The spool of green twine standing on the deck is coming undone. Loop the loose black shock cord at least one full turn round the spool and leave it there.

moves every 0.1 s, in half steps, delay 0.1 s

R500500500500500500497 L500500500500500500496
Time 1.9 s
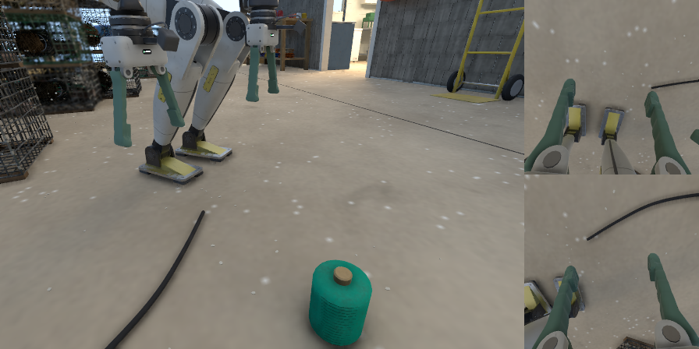C526 R448536376500600500458500409124e372436390 L503528435500600500458500409124e494457524

R501502498500494500500 L506504509500504500500
R503508495500482500487 L516508520500512500485
R509516489500462500500 L533518541500524500500
R513524484500442500487 L554528561500538500488
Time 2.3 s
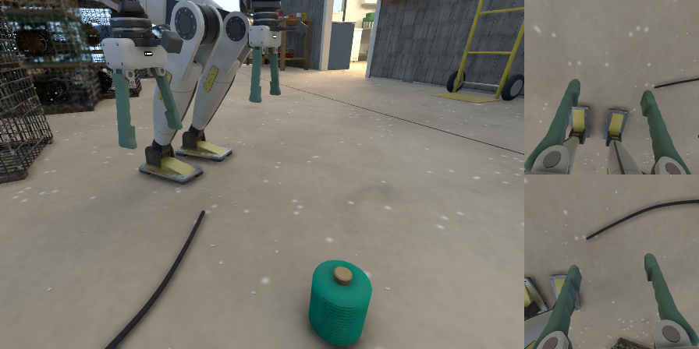C526 R448538375500600500467500406111e373436387 L505530438500600500452500412109e494457525

R515530481500428500500 L566536578500546500500
R516532479500422500487 L572536584500550500484
R516532479500420500500 L572538587500552500500
R516534479503420499487 L573538585500552500484
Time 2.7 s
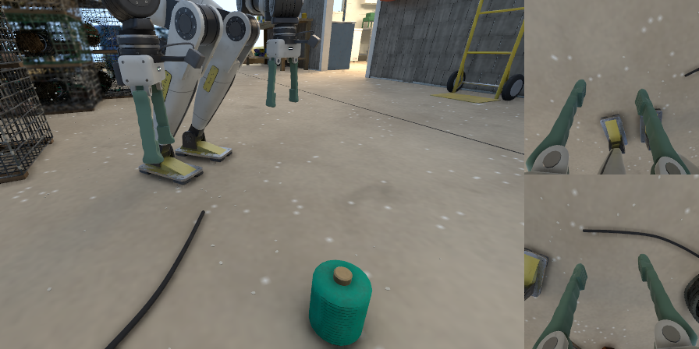C526 R451544371500600499520499402091e378435370 L520537455500600500425500434085e493457537

R516534479503420499500 L572538587501552498500
R516532479500420500487 L572538587501552498484
R517532480500420500500 L574538588500552500500
R517532480500420500490 L573538585500552500486
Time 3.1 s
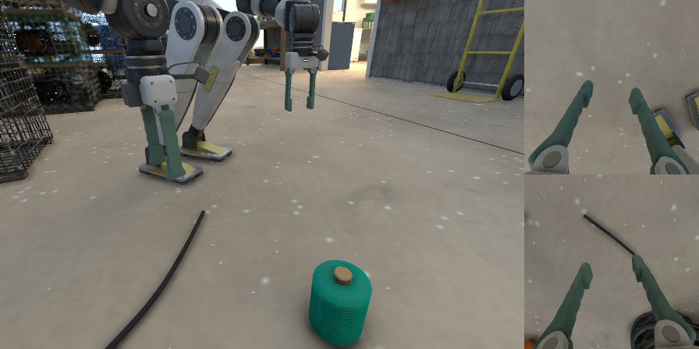C526 R454550367500600500566500425073e387434356 L533544471500600500407500463066e493456546

R516530479500424500500 L568534579500548500500e552490538
R514528483501432498497 L562530571500544500495e557488537
R510520485501448498500 L547524556500532500500
R505512492500466500500 L529516536500520500500
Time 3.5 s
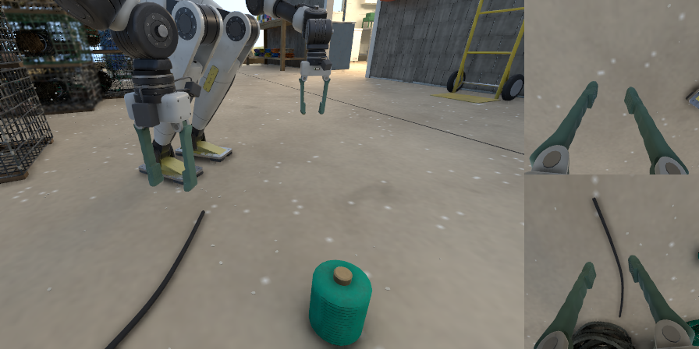C526 R458558362500600500597500476060e396433348 L549552490500600500400500502050e502454554

R504506498500484500500 L515508517500512500500
R503502499500494500500 L506502506
hold
R498500499
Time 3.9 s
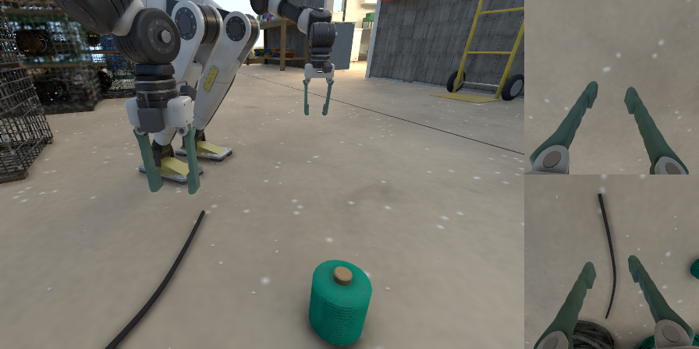C526 R459559362500600500599500488060e399433346 L552554494500600500400500509050e507453556

L500500500
hold
R500502500 L500502500
R500510500e500512500 L498510499e500512500
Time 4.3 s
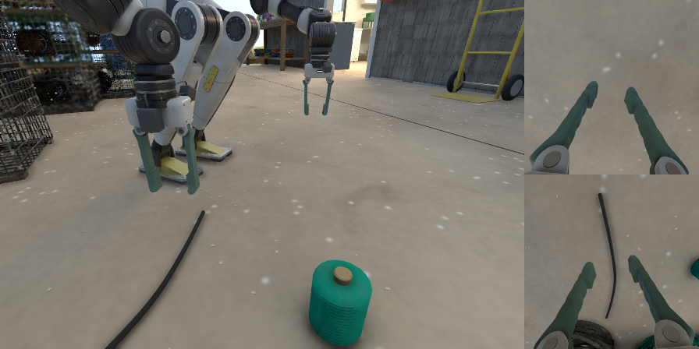C526 R459559362500600500599500488060e399433346 L552554494500600500400500509050e506453556

R499526502e501526498 L497526501e499528502
R498540503e502538497 L499540502e501540503
R500550500e506544499 L502550501e506542502
R500550500e504544500 L500552500e509542501
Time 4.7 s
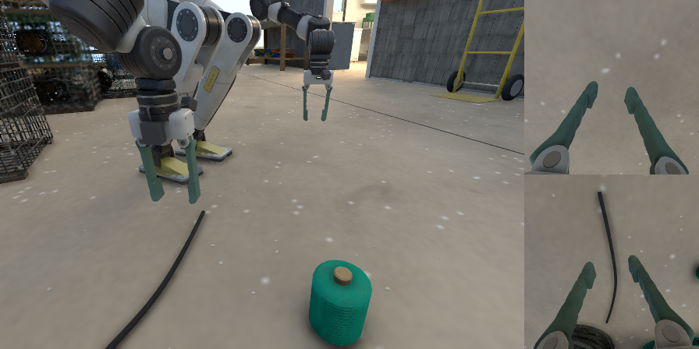C526 R458566362500600500599500488060e399438346 L551561494500600500400500509050e507458557

R500546500e504542500 L500546500e506540502
R501538498e504538498 L502538501e503538502
R501538498e504536498 L503538499e503536502
R501538498e504534498 L500538500e506534502
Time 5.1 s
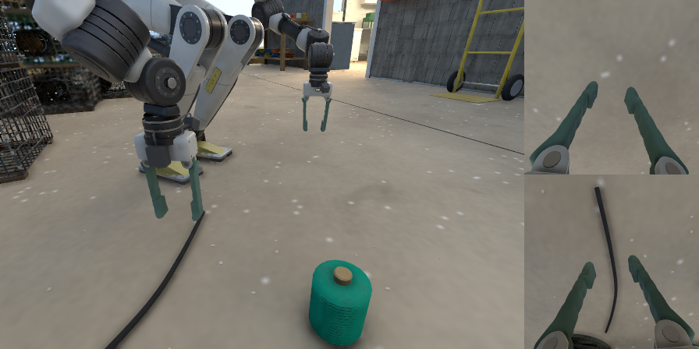C526 R459575362500600500599500488060e400447346 L552570494500600500400500509050e508467557

R502536501e503534499 L501536498e506532502
R503534499e503532499 L503534499e503530502
R500530500e503528499 L500528500e502528501
R498518499 L497518501e501514503
